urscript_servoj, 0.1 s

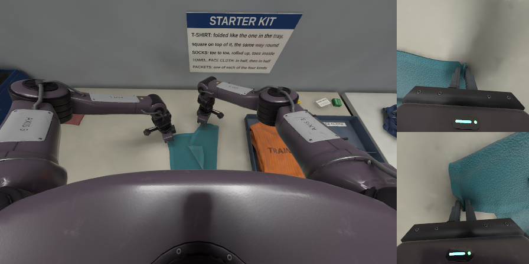R joints 69 3 -101 46 -68 -6 69, 529 -38 15, -4 0 -100, -90 43 4, 11. L joints 78 33 -118 91 -56 -9 75, 427 163 15, -3 0 -100, 95 31 -3, 12. Torso joints 846. Base. Head 0 63. Camera 119 1 716, 45 0 -89, 0 -100 0
servoj([1.2003, 0.0501, -1.7619, 0.8046, -1.1949, -0.1029, 1.2084]) # right
rq_move(229) # right
servoj([1.3569, 0.5733, -2.0579, 1.5847, -0.9809, -0.1610, 1.3163]) # left
rq_move(228) # left
set_torso([0.846])
set_base([0.000, 0.000, 0.0000])
set_head([-0.0010, 1.0999])

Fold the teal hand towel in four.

servoj([1.1933, 0.0554, -1.7609, 0.8245, -1.1928, -0.1141, 1.2213]) # right
rq_move(242) # right
servoj([1.3495, 0.5703, -2.0579, 1.5850, -0.9821, -0.1588, 1.3197]) # left
rq_move(241) # left
set_head([0.0007, 1.0994])
